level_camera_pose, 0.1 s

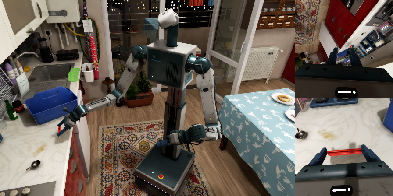R -614 942 1062, -77 57 -28, -32 4 95, 99. L 73 756 739, -76 61 25, -63 -56 -54, 34. Camera 1012, 0 54 84, 100 0 0
R347735516423557472468504595099 L518689435424561525437444446034

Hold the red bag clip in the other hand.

R354726508436565459456513589089 L505685436424556534436446446034
